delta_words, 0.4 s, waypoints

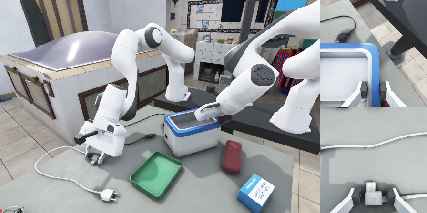R -252 454 462, -30 79 -53, -87 0 49, 44. L 215 356 590, -22 80 56, 93 0 36, 20. Camera 475, 0 46 89, 100 1 0

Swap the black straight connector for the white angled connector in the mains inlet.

R up 3 tipaway 0 close 44 L right 0 tipaway 0 close 20
